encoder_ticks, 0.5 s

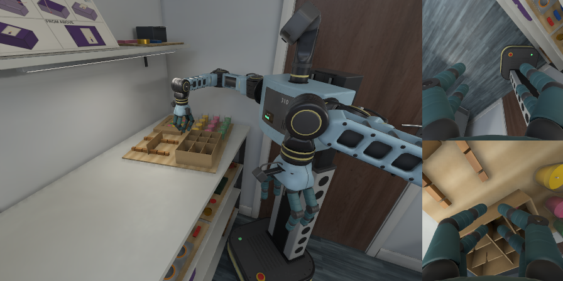R joints 85 79 -83 115 -90 93 12, 410 -345 118, -1 0 -100, -92 -40 1, 14, tips 19 -15 131, 19 15 131, -19 15 131, -19 -15 131. L joints 122 90 -101 131 -76 106 -47, 331 330 209, 0 0 -100, 0 -100 0, 76, tips 19 46 131, 19 -46 131, -19 -46 131, -19 46 131. Torso joints 701. Base. Camera 597 577 555, -30 -82 -48, -94 34 1
3012,2950,1108,3361,1027,3106,2190,14,19,-15,131,19,15,131,-19,15,131,-19,-15,131,3436,3066,900,3536,1188,3249,1515,76,19,46,131,19,-46,131,-19,-46,131,-19,46,131,701,0,0,2048

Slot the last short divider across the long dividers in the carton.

3008,2834,1115,3119,1000,3106,2476,14,19,-16,131,19,15,131,-19,16,131,-19,-15,131,3435,3066,900,3535,1188,3249,1515,76,19,46,131,19,-46,131,-19,-47,132,-19,47,131,701,0,0,2048
